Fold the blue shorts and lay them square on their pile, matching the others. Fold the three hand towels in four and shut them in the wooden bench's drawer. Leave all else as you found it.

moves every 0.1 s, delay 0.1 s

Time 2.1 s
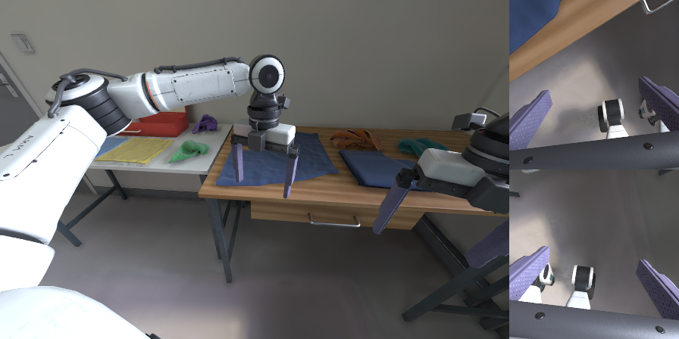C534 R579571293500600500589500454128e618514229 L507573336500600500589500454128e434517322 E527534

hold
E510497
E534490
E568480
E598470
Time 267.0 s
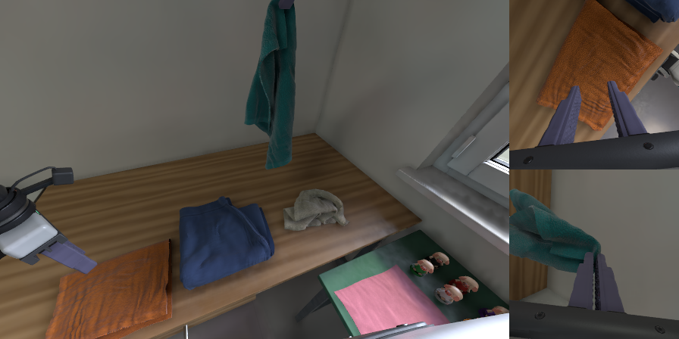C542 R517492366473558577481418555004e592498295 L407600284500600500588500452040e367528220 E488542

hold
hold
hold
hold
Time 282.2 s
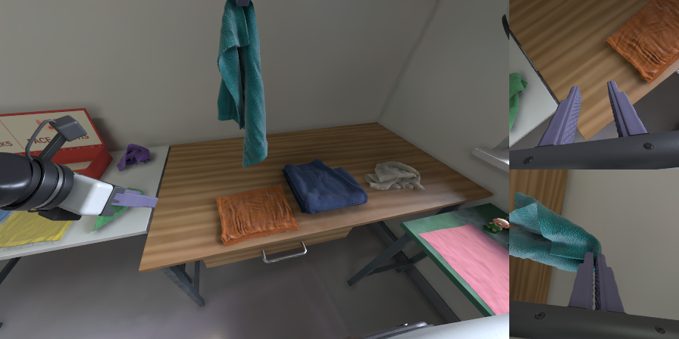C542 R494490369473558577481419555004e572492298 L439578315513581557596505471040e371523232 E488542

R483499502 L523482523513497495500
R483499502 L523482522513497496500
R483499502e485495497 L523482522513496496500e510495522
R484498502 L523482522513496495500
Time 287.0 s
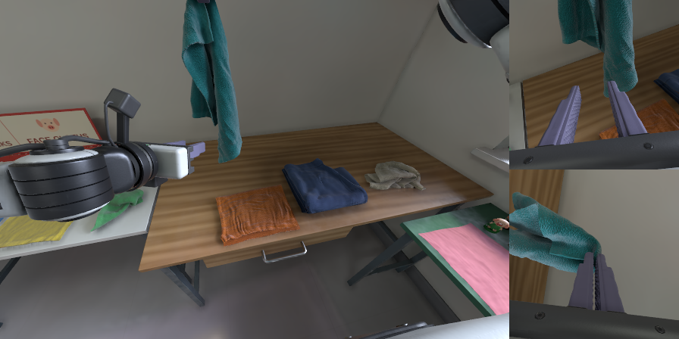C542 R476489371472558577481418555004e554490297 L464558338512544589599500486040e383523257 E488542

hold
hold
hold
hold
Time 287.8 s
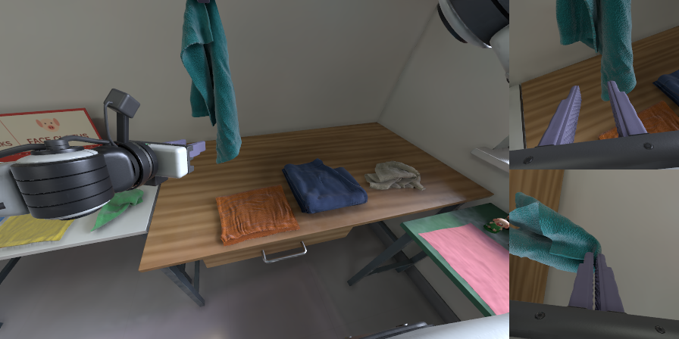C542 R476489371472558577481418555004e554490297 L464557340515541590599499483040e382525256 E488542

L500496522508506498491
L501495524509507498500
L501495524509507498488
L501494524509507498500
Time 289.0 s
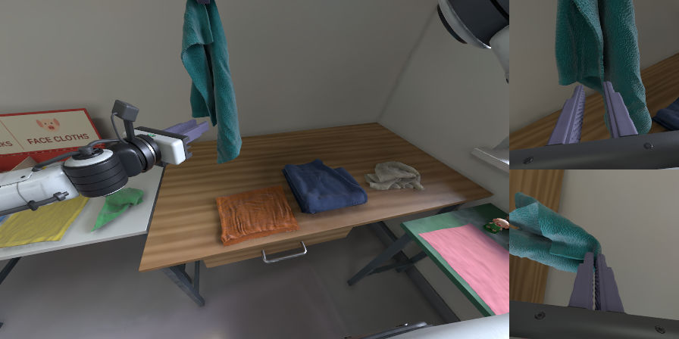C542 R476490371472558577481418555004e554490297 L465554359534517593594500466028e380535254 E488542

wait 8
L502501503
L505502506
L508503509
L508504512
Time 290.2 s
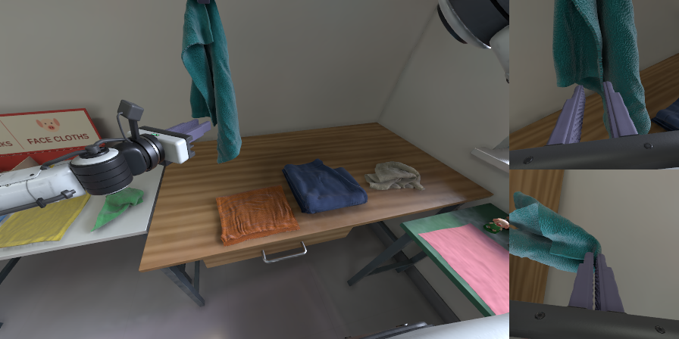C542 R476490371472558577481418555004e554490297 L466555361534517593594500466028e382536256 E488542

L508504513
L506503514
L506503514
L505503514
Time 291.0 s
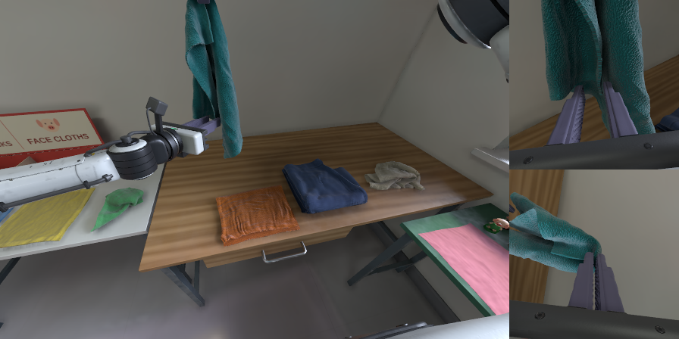C542 R476490371472558577481418555004e554490297 L471557371534517593594500466028e388538264 E488542

L500500500
hold
L500500500500500500496
hold
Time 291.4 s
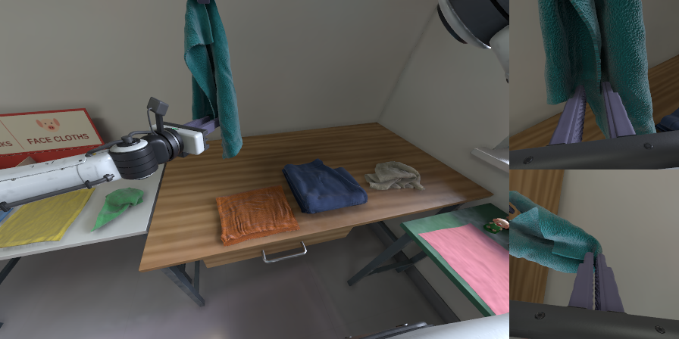C542 R476490371472558577481418555004e554490297 L471557371534517593594500466024e388538264 E488542

hold
hold
hold
L500499500500500500503
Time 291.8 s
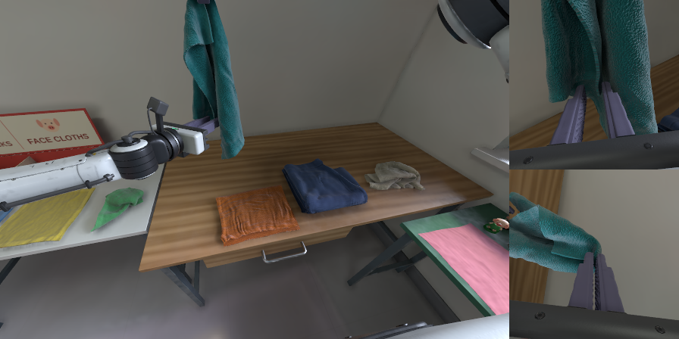C542 R476490371472558577481418555004e554490297 L471557371534517593594500466024e388538264 E488542

hold
hold
hold
L500500500500500500497
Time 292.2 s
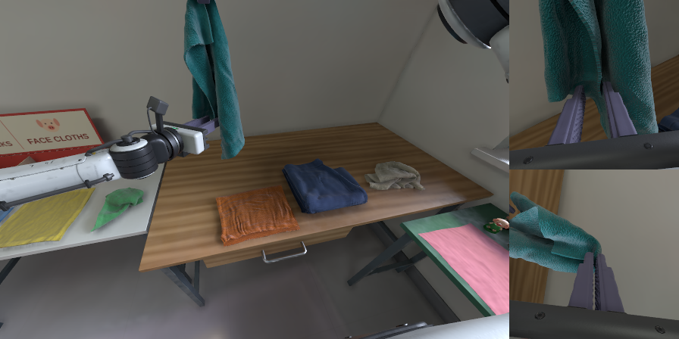C542 R476490371472558577481418555004e554490297 L471557371534517593594500466027e388538264 E488542

hold
hold
hold
hold
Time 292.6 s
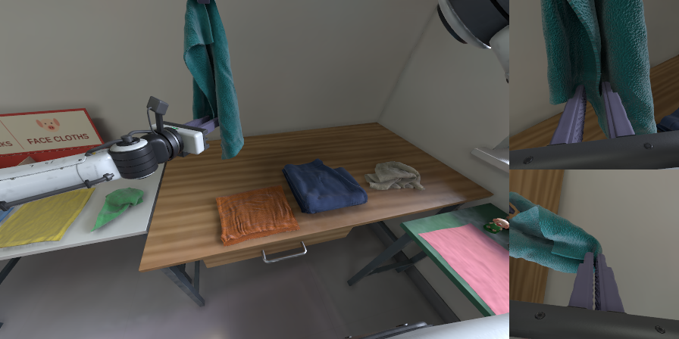C542 R476490371472558577481418555004e554490297 L471557371534517593594500466024e388538264 E488542

hold
hold
L500500500500500500503
hold
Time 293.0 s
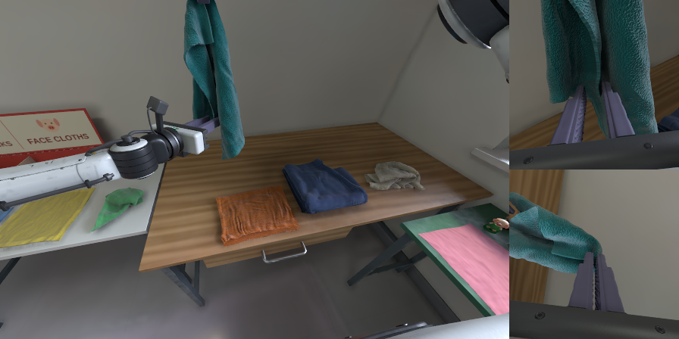C542 R476490371472558577481418555004e554490297 L471557371534517593594500466024e388538264 E488542

hold
hold
L500500500500500500497
hold
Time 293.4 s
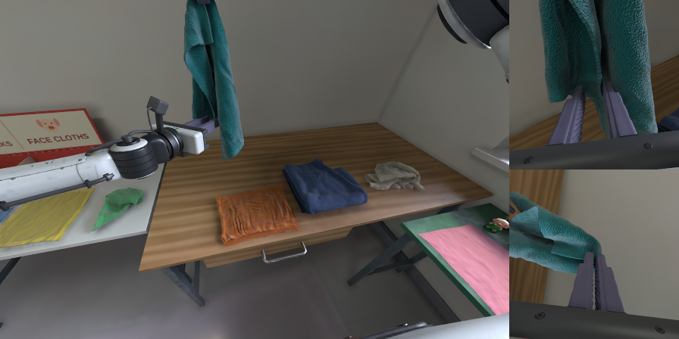C542 R476490371472558577481418555004e554490297 L471557371534517593594500466027e388538264 E488542

hold
hold
hold
hold
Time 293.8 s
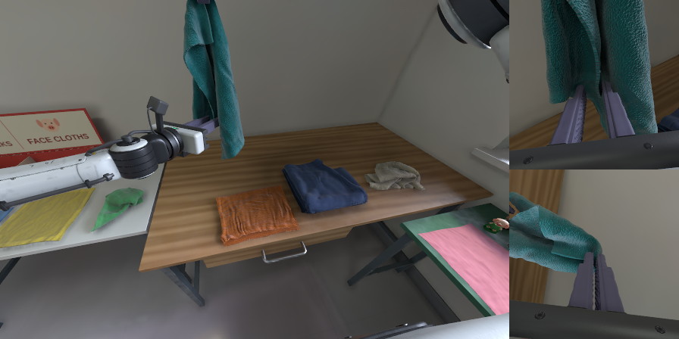C542 R476490371472558577481418555004e554490297 L471557371534517593594500466024e388538264 E488542

hold
L500500500500500500503
L500500500500500500503
L500500500500500500503
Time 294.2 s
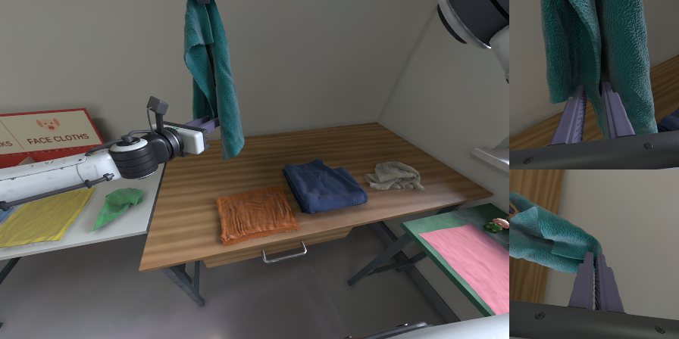C542 R476490371472558577481418555004e554490297 L471557371534517593594500466027e388538264 E488542

L500500500500500500497
hold
hold
hold
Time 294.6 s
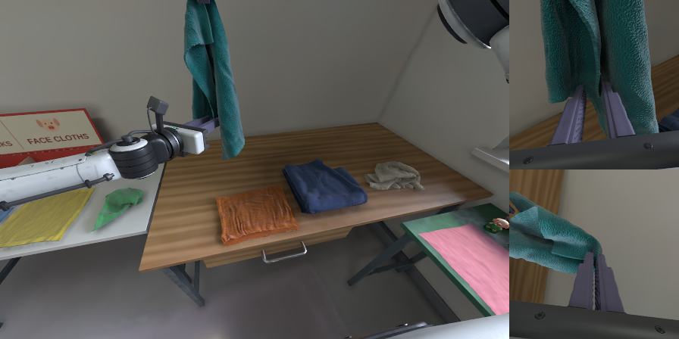C542 R476490371472558577481418555004e554490297 L471557371534517593594500466024e388538264 E488542

hold
hold
hold
L500500499500500500503
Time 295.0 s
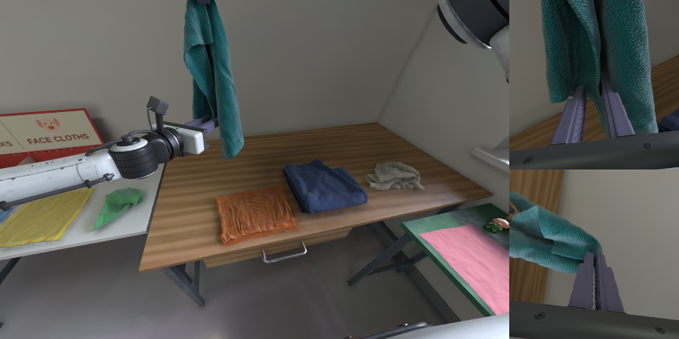C542 R476490371472558577481418555004e554490297 L471557371534517593594500466024e388538264 E488542

L500500499500500500503
L500500500500500500503
L500500500500500500503
L500500500500500500497
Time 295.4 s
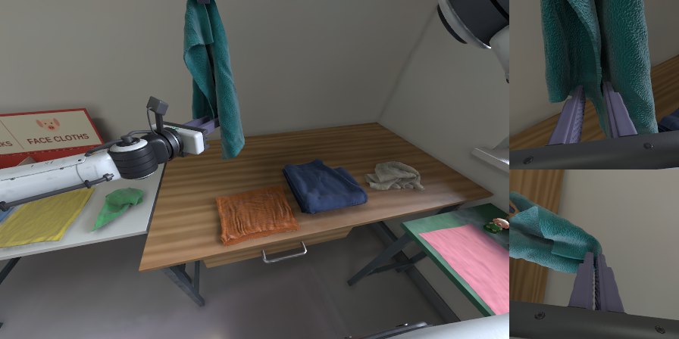C542 R476490371472558577481418555004e554490297 L471557371534517593594500466027e388538264 E488542

hold
hold
hold
hold
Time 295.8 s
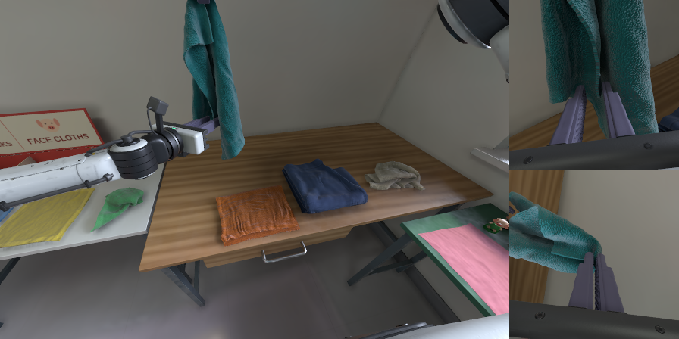C542 R476490371472558577481418555004e554490297 L471557371534517593594500466024e388538264 E488542

hold
hold
L500500500500500500503
L500500500500500500503
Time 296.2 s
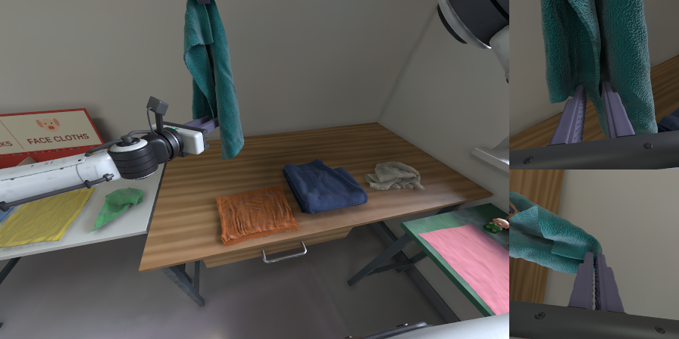C542 R476490371472558577481418555004e554490297 L471557371534517593594500466024e388538264 E488542

L500500500500500500503
L500500500500500500503
L500500500500500500493
L499499501
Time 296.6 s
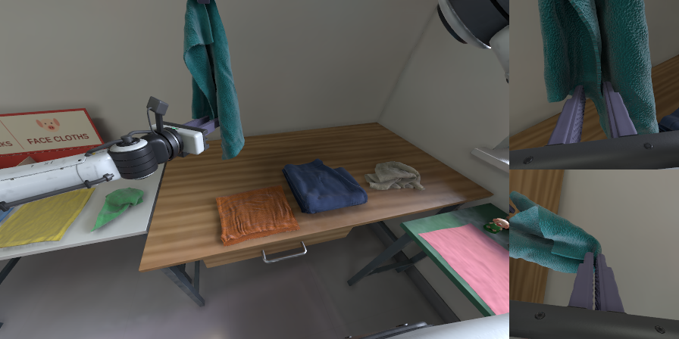C542 R476490371472558577481418555004e554490297 L471557371534517593594500466027e388538264 E488542

L498499502500500500490
L498499503500500500490
L499500504
L501500505
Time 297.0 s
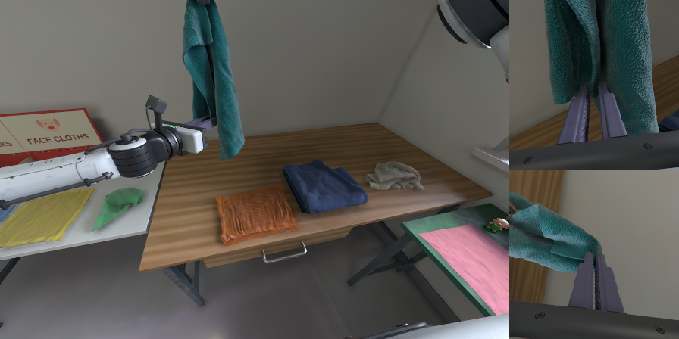C542 R476490371472558577481418555004e554490297 L470557372534517593594500466014e388538264 E488542

L501500505e504496504
hold
L500499502
L500500501
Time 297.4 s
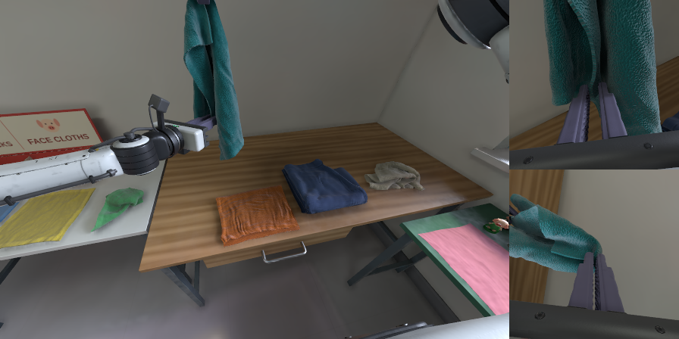C542 R476490371472558577481418555004e555490297 L471557374534517593594500466014e389537265 E488542

hold
hold
hold
hold
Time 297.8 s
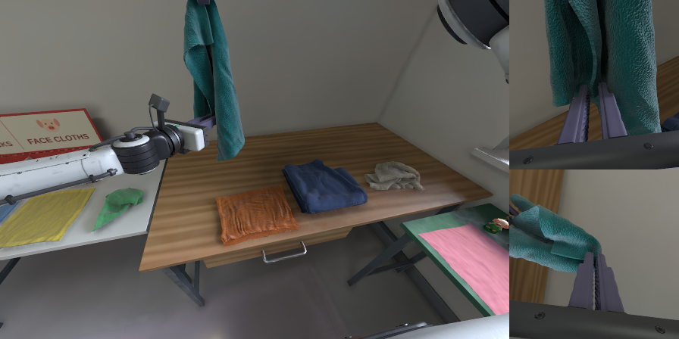C542 R476490371472558577481418555004e555490297 L470557374534517592594500466014e389537265 E488542

hold
hold
hold
hold
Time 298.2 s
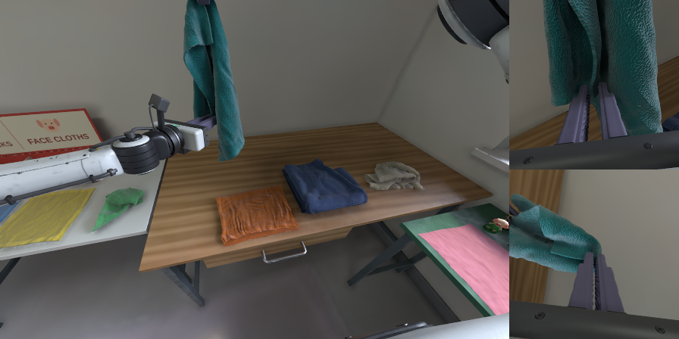C542 R476490371472558577481418555004e555490297 L470557374534517592594500466014e389537265 E488542

hold
hold
hold
hold
hold
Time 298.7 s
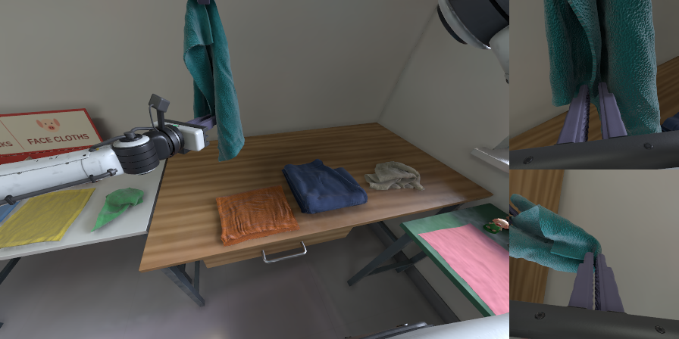C542 R476490371472558577481418555004e555490297 L470557374534517593594500466014e389537265 E488542

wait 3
L499498500
L499496500
L498493499
L498492498
